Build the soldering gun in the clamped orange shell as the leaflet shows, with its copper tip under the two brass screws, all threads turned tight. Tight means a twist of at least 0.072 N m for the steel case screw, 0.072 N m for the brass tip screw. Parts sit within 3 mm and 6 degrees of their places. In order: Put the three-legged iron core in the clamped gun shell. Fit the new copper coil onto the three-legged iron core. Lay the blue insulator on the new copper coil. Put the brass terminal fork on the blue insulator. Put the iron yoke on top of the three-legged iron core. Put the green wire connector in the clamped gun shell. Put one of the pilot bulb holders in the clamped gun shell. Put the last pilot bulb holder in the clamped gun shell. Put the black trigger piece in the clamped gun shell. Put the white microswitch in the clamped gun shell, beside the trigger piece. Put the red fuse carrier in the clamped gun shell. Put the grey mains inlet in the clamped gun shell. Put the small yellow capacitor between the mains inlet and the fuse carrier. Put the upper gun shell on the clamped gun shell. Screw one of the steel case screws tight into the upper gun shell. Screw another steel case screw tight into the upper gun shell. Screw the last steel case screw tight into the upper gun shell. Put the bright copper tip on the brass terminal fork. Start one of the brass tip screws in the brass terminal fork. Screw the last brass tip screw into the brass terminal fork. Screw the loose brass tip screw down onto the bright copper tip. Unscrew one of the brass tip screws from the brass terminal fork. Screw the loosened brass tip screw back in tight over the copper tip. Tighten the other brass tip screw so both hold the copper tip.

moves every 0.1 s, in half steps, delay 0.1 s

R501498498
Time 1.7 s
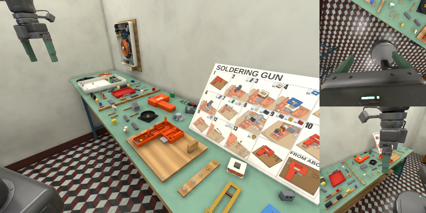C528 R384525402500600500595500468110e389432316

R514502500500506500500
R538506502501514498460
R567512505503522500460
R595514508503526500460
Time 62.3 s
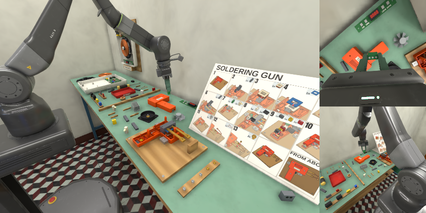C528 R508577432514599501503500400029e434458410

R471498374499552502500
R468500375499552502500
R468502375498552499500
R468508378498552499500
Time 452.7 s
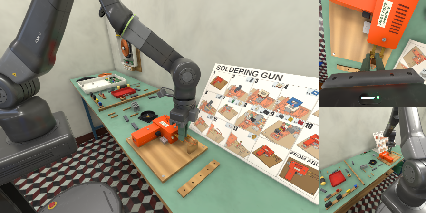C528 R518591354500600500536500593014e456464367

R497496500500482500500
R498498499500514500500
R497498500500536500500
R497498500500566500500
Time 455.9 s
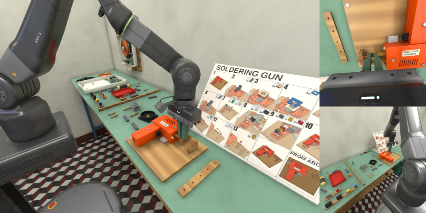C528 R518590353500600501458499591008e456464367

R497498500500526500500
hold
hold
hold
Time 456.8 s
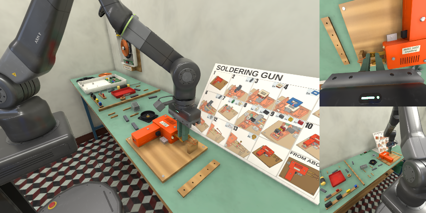C528 R518590354499600500433499574014e456464367

R498498499500392500500
R498498499501392498500
R497498500501394498500
R497498500500394500500
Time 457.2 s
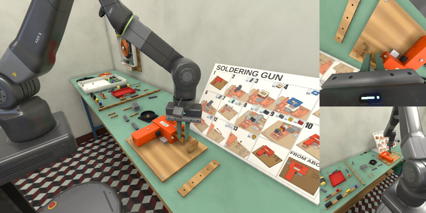C528 R518590353500600500400500504014e456464367

R497498500500392500500
R497498500500392500500
R497498500500394500500
R497498500500394500500
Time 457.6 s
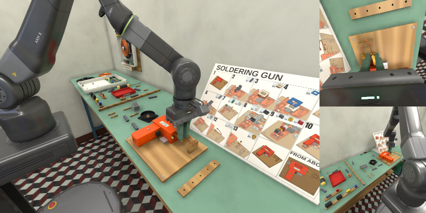C528 R518590354499600500426500432014e456464367

R497498500500394500500
R497498500500392500500
R497498500500392500500
R498498499501394498500
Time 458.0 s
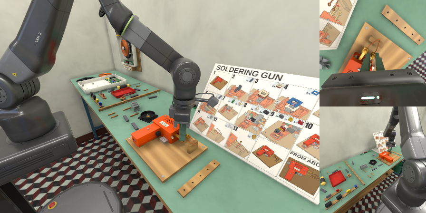C528 R518590354500600500496500400014e456464367

R498498499501394498500
R497498500500394500500
R497498500498392499500
R497498500500392500500
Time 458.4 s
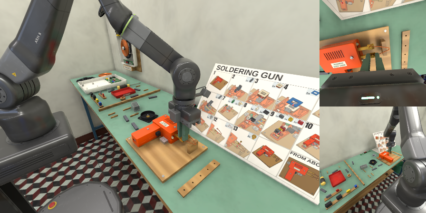C528 R518591353500600500568500427014e456464367

R497498500500394500500
R499498502500394500500
R497498500500392500500
R497498500500392500500
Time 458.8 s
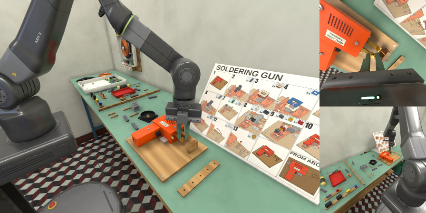C528 R518590354500600500600500496014e456464367

R497498500500394500500
R497498500501402498486
R498498499501438498500
R498498499500482500500
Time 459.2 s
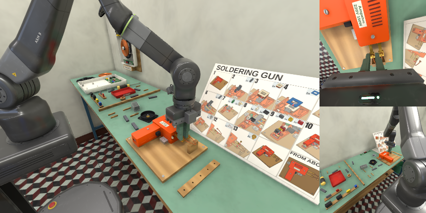C528 R518590353500600501582500558014e456464367

R499498502498514499500
R499498502498536499500
R497498500500566500500
R497498500500590500500
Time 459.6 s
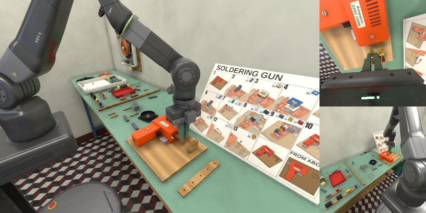C528 R518590354500600500594500535007e456464367

R497498500500604500500
R497498500500606500500
R497498500500606500500
R497498500500606500500
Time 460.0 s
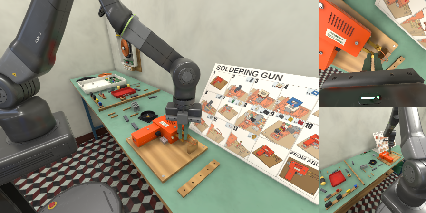C528 R518590354500600500592500460007e456464367

R497498500500606500500
R497498500500606500500
R498498499500606500500
R498498499500608500500
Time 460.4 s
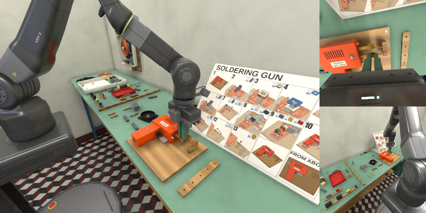C528 R518590354500600500537500407008e456464367

R497498500500608500500
R499498502500606500500
R500498500498606499500
R498498499498606499500
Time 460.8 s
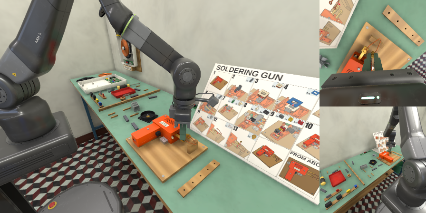C528 R518590354499600500461499408007e456464368

R497498500501606498500
R497498500501608498500
R497498500500608500500
R497498500500600500510
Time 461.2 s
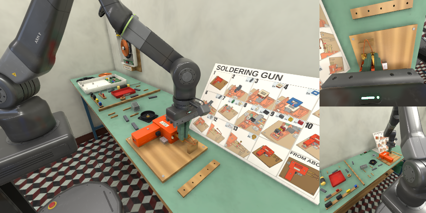C528 R518590353500600500407500463008e456464367

R499498502500564500506
hold
R497498500500504500500
hold
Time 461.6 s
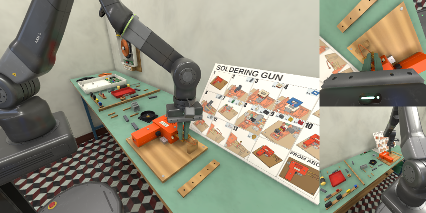C528 R518590353499600500400499490018e456464367

hold
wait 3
R497492500
R497486500500496500500
R499484502500472500500
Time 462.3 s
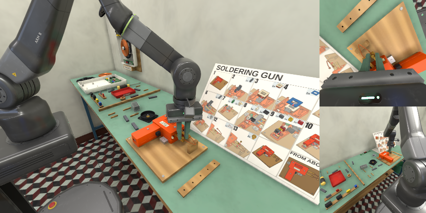C528 R518590353499600500401499490014e455464367

R500488503501442498500
R500492503501416498500
R502494501498402499500
R503494502498396499500
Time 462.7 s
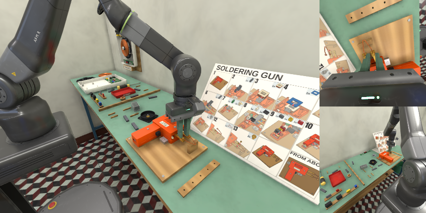C528 R518588354500600500416500446014e455463368

R502494504500394500500
R502496504500392500500
R504496505500392500500
R504498505500394500500
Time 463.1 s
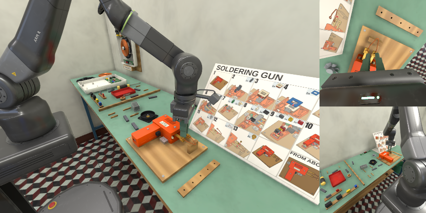C528 R519587355500600500479500402014e455463368

R503498507500394500500
R503498507500394500500
R504498505500392500500
R504498505500392500500
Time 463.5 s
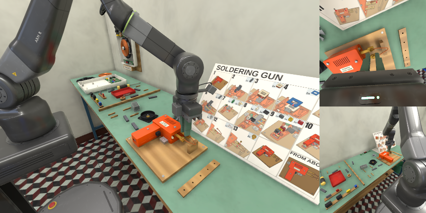C528 R520587356500600500554500416014e455464369

R504498505500394500500
R504498505500394500500
R502500504501394498500
R502500504501394498500
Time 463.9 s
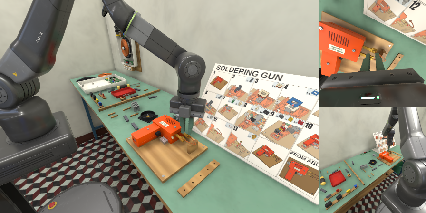C528 R522587357500600500598500478014e456464369

R500500503498392499500
R500500503498392499500
R500500503500394500500
R500500503500394500500
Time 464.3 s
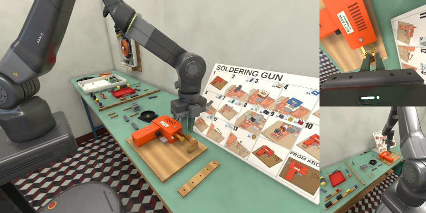C528 R522587357500600500584500554014e456465369

R499500502500396500500
R497500500500408500500
R497500500500426500500
R497500500500456500500
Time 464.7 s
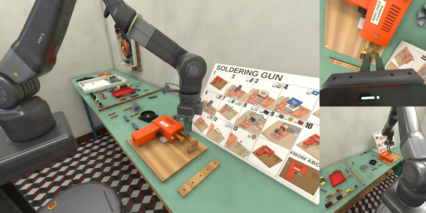C528 R523588358500600500529500596014e457465370

hold
hold
hold
R498504499
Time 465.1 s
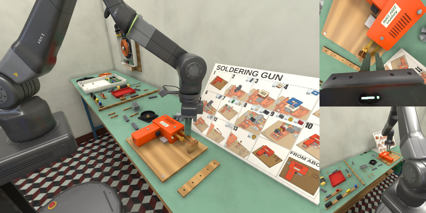C528 R523588358500600500517500599014e457465370

R498512499
R497512500
R499506502501500498500
hold
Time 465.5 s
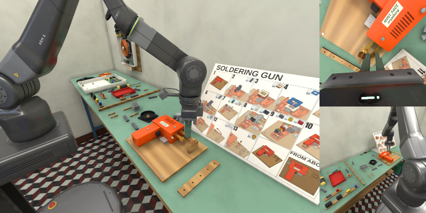C528 R523590358500600500517500599014e458466370

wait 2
R497498500500502500486
R497498500500506500500
R497498500500518500500
R497498500500536500500
